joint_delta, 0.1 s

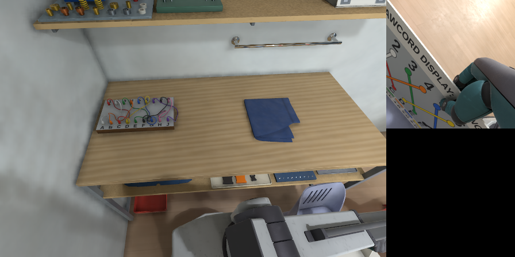R joints 86 64 247 -19 -62 88, 66 -671 583, 33 10 -94, -91 -23 -34, 0, tips 18 42 121, 22 55 121, 7 52 122, -12 48 119, -28 52 107. Torso joints 635. Base. Head -5 53. Camera 26 163 1606, 60 -5 -80, -8 -100 0

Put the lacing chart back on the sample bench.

R500501500501499499500t500530483i497481492m498489494r501497498l500500500
